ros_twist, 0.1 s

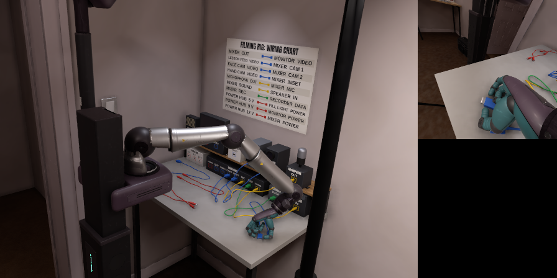R 410 -325 -2, -31 -21 -93, -56 83 0, 18, tips 17 24 106, 17 70 107, 6 44 74, -10 40 67, -21 39 60. Base. Camera -591 -1021 858, 66 67 -34, 72 -69 5

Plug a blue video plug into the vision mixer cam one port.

twist: {linear: {x: 0.014, y: 0.011, z: -0.003}, angular: {x: -0.02, y: 0.04, z: 0.00}}
gripper: {position: 0.017}
thumb: {thumb_x: 0.000, thumb_y: 0.000, thumb_z: 0.000}
index: {index_x: 0.000, index_y: 0.000, index_z: 0.000}
middle: {middle_x: 0.000, middle_y: 0.000, middle_z: 0.000}
ring: {ring_x: 0.000, ring_y: 0.000, ring_z: 0.000}
little: {little_x: 0.000, little_y: 0.000, little_z: 0.000}
cmd_vel: {linear: {x: 0.000, y: 0.000}, angular: {z: 0.00}}
